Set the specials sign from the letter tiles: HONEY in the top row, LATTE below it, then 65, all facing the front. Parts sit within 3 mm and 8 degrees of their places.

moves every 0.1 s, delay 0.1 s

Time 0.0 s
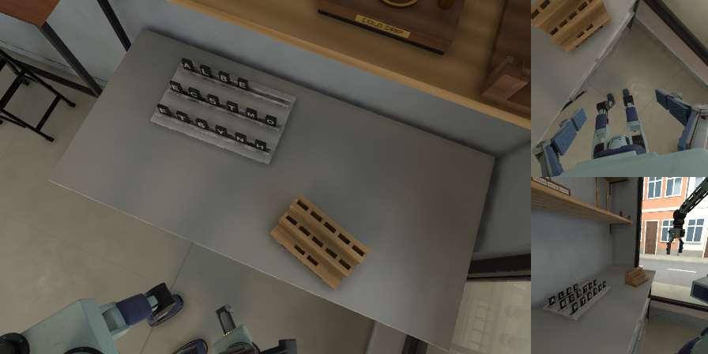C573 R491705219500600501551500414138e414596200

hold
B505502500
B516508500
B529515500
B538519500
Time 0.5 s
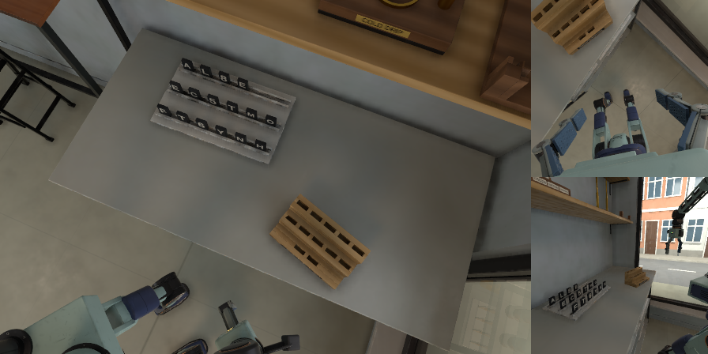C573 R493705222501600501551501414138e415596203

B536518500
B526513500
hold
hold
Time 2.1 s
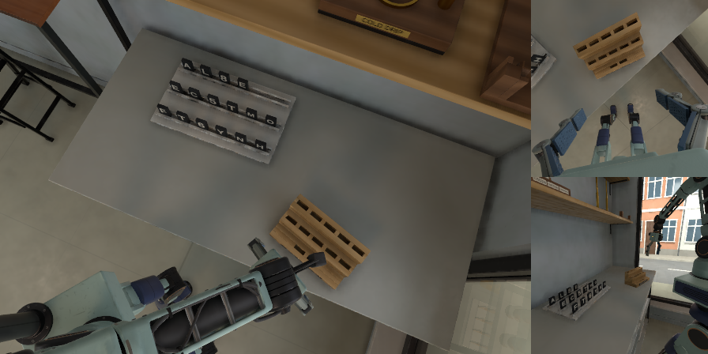C573 R512713260510599512566502425138e434599220

R509529618515481487500e533518534
R497528621517482487500e530521537
R485527619517483488500e525524540
R474525611517485490500e520526541
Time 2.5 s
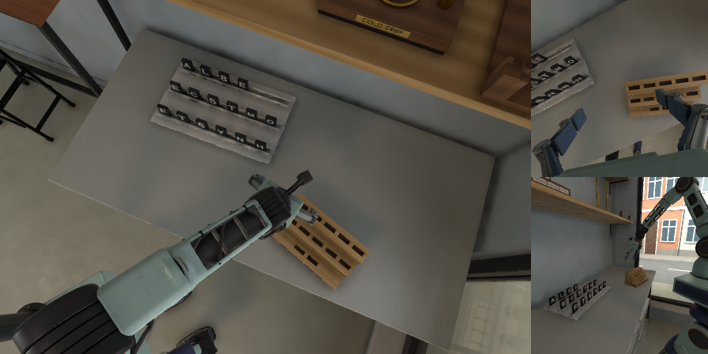C573 R515726310520591535584502446138e449607235

R468522597515488491500
R467518579513491492500
R470514560511494494500
R477510539508496496500
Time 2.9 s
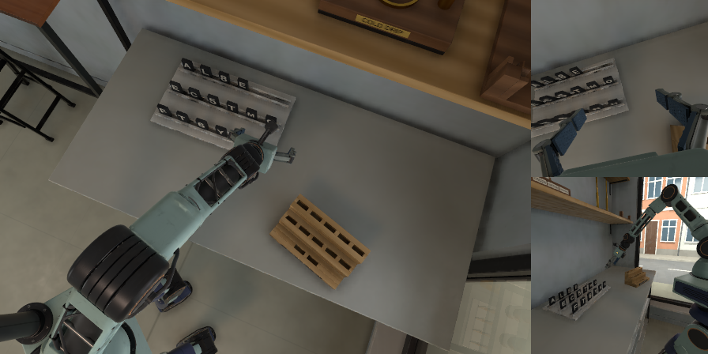C573 R502735348523581555592500461138e455618253

R487505521
hold
hold
R500500499501499500500
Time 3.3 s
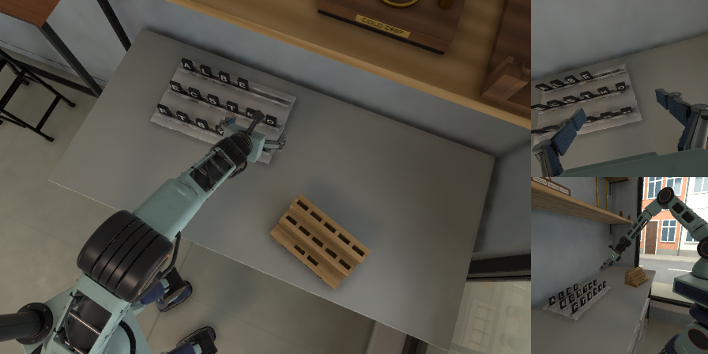C573 R498737356524577559593500463138e455621258

hold
hold
hold
hold
hold
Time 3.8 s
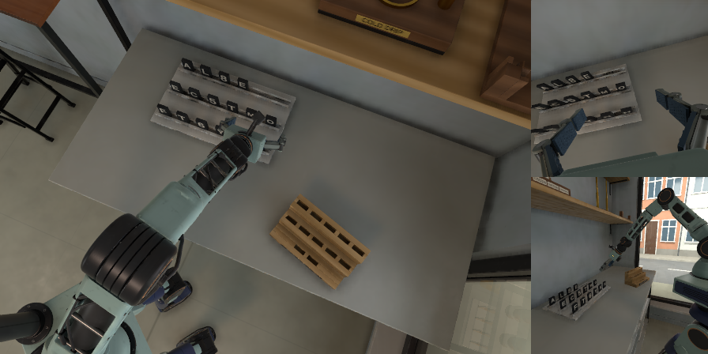C573 R498737356523577560593500464138e456621257

hold
R500504500500500500460
R500510501500500500460
R501519501500501500460
R501526501501501500460
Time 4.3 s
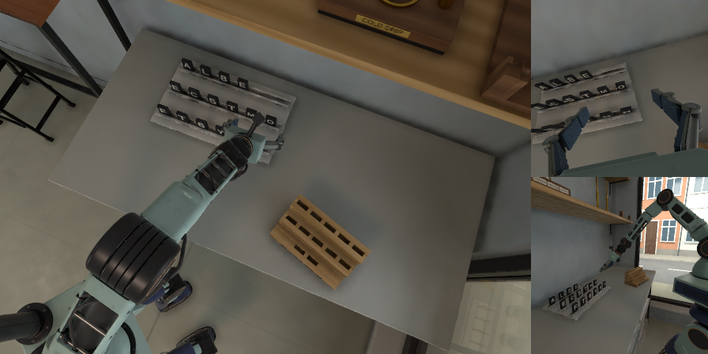C573 R498740356523577560593500464120e457623258

R501532501501500500460
R502534500501500500460
R501530500500500500469
R500524500500500500500
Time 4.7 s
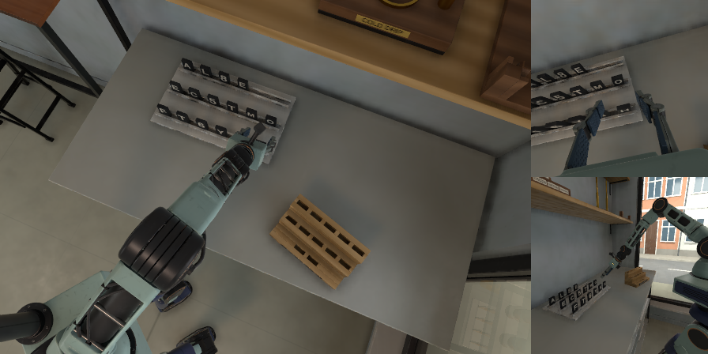C573 R499754357524576560593500463062e464631261

R500515500
R501509500
R500505500
hold
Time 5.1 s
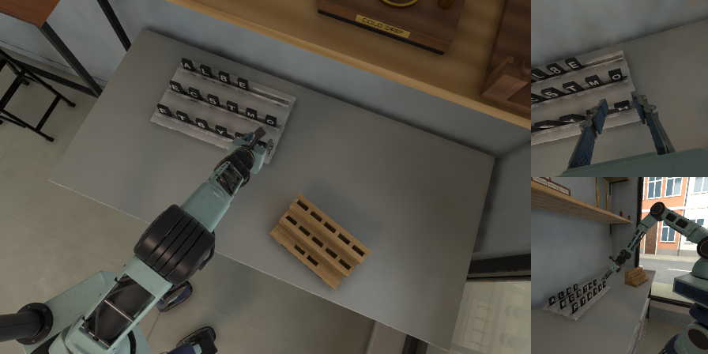C573 R499760357524576560593500463053e467636263

R500501500
hold
hold
hold
R500503500
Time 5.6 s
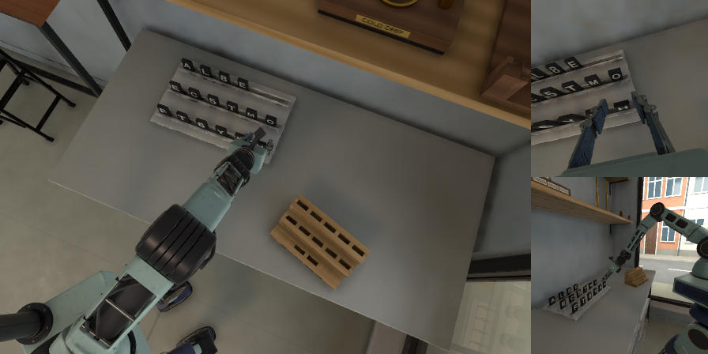C573 R499761357524576560593500463053e467637264

R500507500
R500512500
R500514499
R500511499e508510500
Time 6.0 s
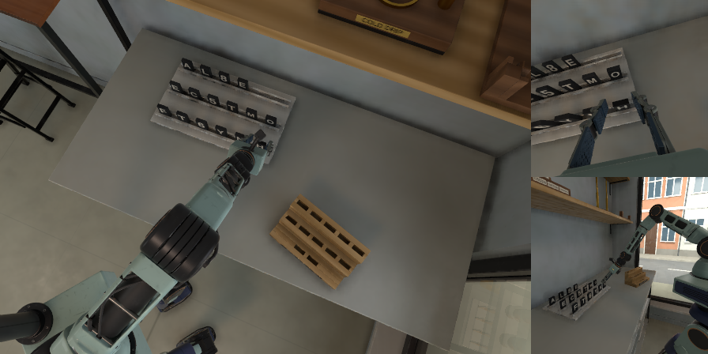C573 R499764357524576560593500463053e468639265

R500507500
hold
hold
R500500500500500500472
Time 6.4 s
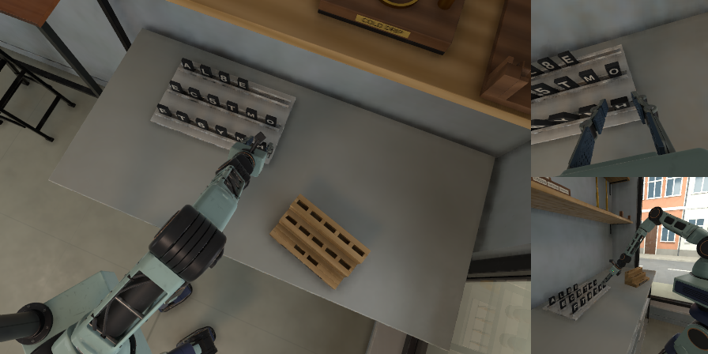C573 R499767357524576560593500463053e470642265

hold
R500500500
hold
hold
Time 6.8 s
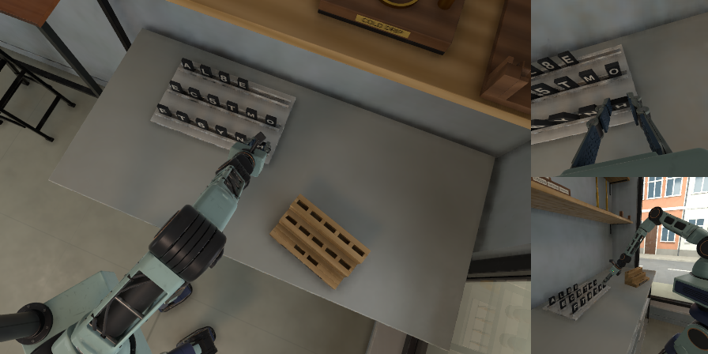C573 R499767357524576560593500463035e470642265

hold
hold
hold
R500494500
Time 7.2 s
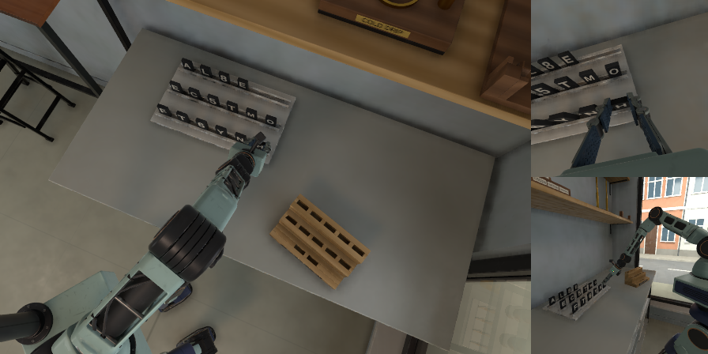C573 R499767357524576560593500463034e470642265

R500488499
R503480494500501500500
R506475487500502500500
R512471476500504500500
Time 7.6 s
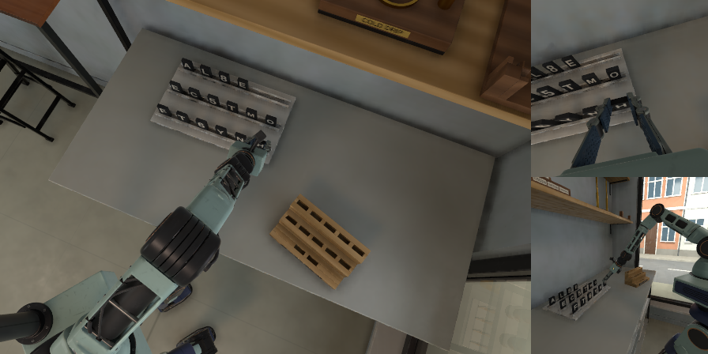C573 R500760355525576560593500462034e469638263

R516471466500506500500
R519472460500508500500
R521475458500509501500
R522477457500510501500
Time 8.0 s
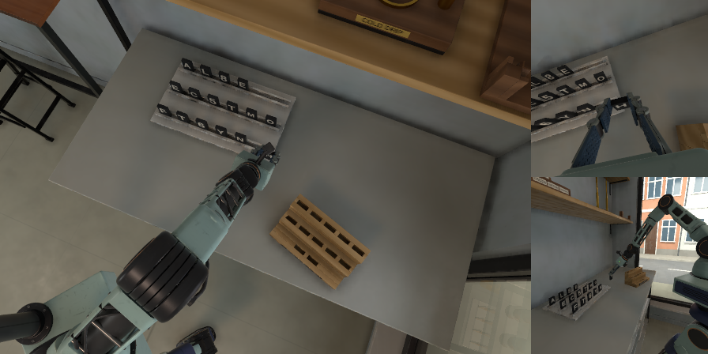C573 R506748340530576558588500453034e466626252

R523478456499510500500
R523480455499510500500
R524482456500510500500
R525485457500508500500
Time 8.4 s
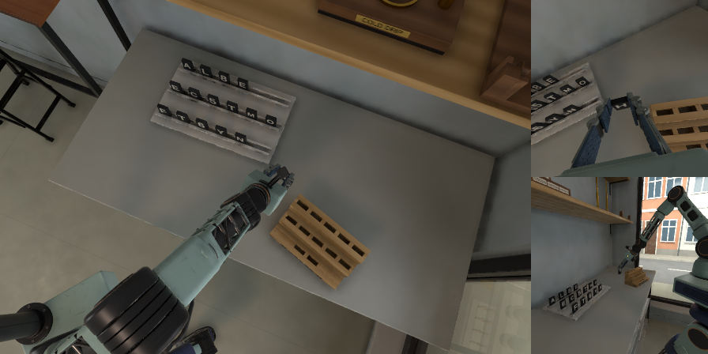C573 R516739320538576552581500441034e462617240

R523489461500506500500
R521495468
R518500476
R512504487
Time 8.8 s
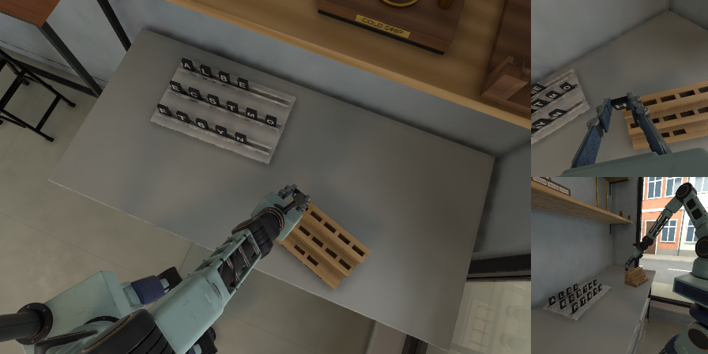C573 R525735305542576550576501435034e462613228

R507506496
R503505500499501500500
R501503500
hold
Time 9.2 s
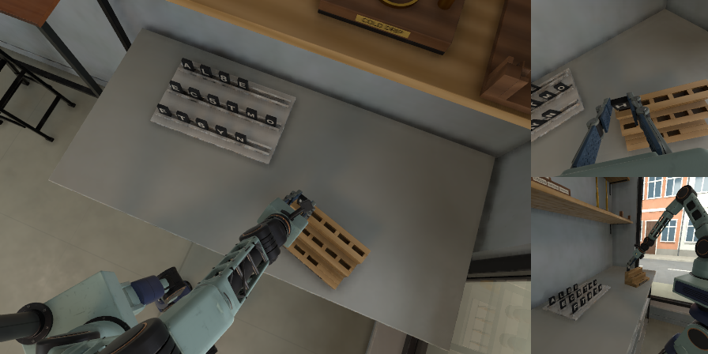C573 R528737303542576549576500435034e465615225

hold
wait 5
R500501500
R501502499
R501503498
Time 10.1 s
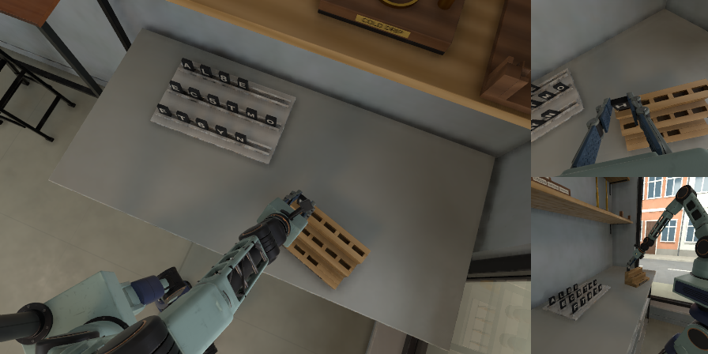C573 R528737302542576549576500435034e465615226

R501504499
R500505500
R500506500
R500506500
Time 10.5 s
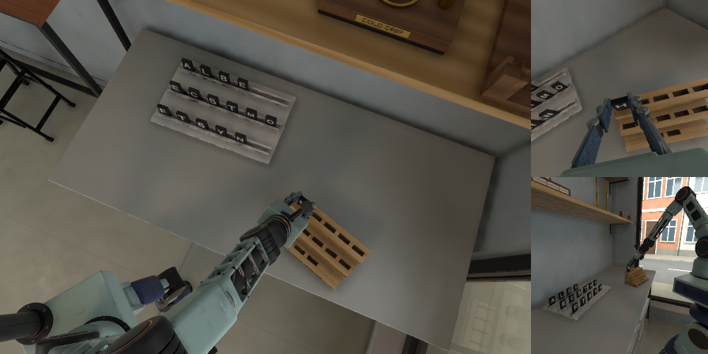C573 R528739302542576549576500434034e466616225

R500506500
R500506500
R500505500
R500505500
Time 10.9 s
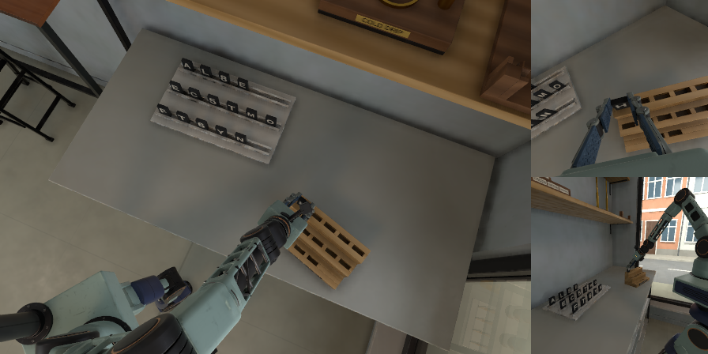C573 R528742302542576549576500434034e468617226

R499504500
hold
R500501500
hold
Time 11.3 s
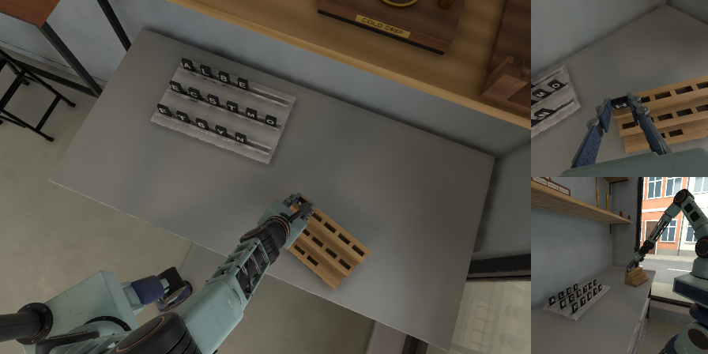C573 R528743302542576549576500434034e469618226

hold
hold
R500500500501500500510
R500500500501500500504
R500500500500500500500
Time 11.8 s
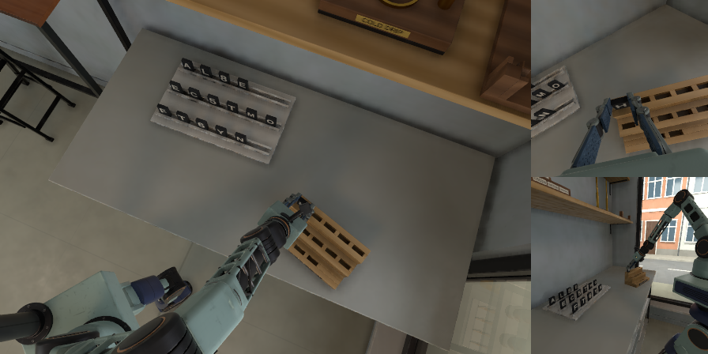C573 R528743302542576549576500435037e469619226

hold
hold
hold
hold
hold
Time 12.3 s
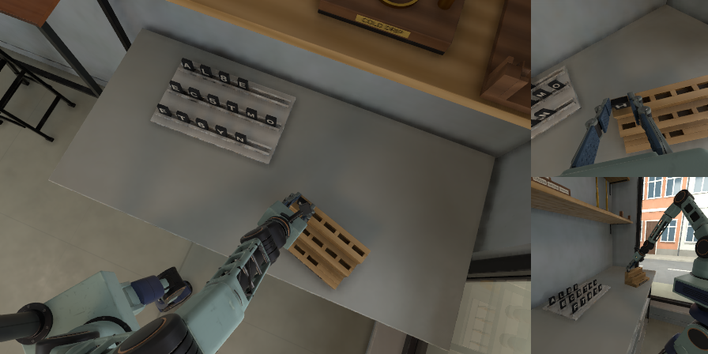C573 R528743302542576549576500435038e469619226

R497496497
R494491494
R491485494
R488483498500499500515
R486486512500498500500
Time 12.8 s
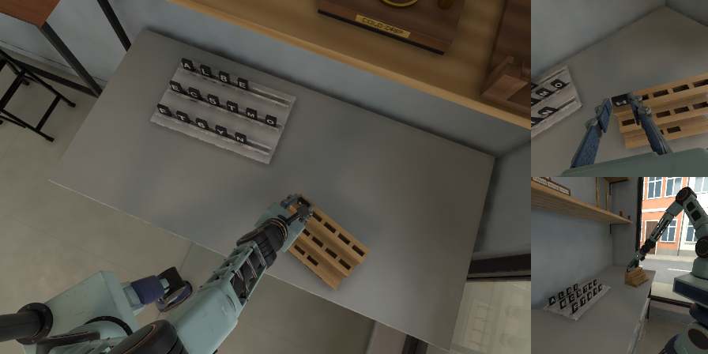C573 R526740300542576549576500435038e466615224

R485491527500497500500
R485496542500495500500
R485501550500494500500
R487505553500494500500
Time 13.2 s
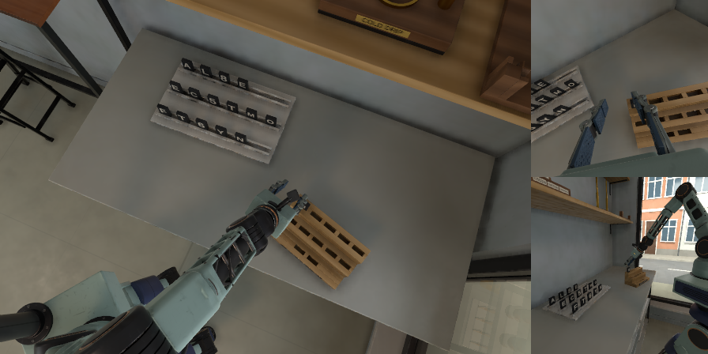C573 R520735311540576551579500438053e461613230

R488507554500493500500
R489509553500493500500
R490511552500493500500
R490513553500493500500
